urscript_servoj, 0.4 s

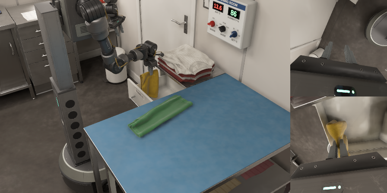R joints 11 -7 -15 83 0 -92 14, 471 -104 839, 2 7 -100, 4 -100 -7, 9. L joints 83 52 -118 117 -52 -31 77, 454 340 980, 26 0 -97, -91 -34 -24, 38. Torso joints 930. Base. Camera -402 -1751 1959, 36 73 -58, 88 -47 -4
servoj([0.1843, -0.1199, -0.2657, 1.4434, -0.0010, -1.6135, 0.2404]) # right
rq_move(235) # right
servoj([1.4457, 0.9147, -2.0534, 2.0340, -0.9143, -0.5423, 1.3399]) # left
rq_move(167) # left
set_torso([0.930])
set_base([0.000, 0.000, 0.0000])

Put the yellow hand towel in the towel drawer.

servoj([0.1766, -0.1330, -0.1336, 1.3883, -0.0418, -1.5634, 0.1512]) # right
rq_move(244) # right
set_base([0.000, 0.000, -0.0002])
